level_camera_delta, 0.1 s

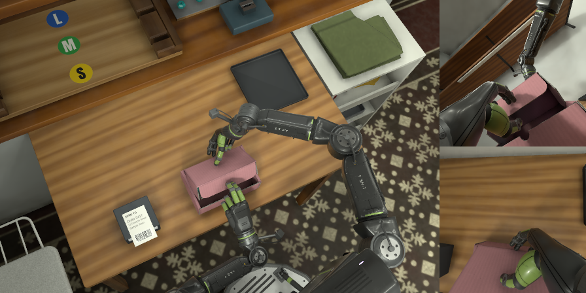R 71 1418 532, -32 64 -70, -18 69 71, 59, tips 15 8 124, 24 83 125, 7 79 124, -10 41 66, -22 39 59. L 127 1407 410, -39 34 86, 14 94 -31, 38, tips 15 -25 124, 22 -76 125, 6 -80 125, -10 -40 66, -21 -39 59. Base. Camera 1526, 6 93 37, 100 -6 0

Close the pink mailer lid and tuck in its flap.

R503507495505497500511t500498500i500502500m498517502r500500500l501500500 L498509500484500493485t501491498i501504500m500507500r500500497l501500497 B500500500
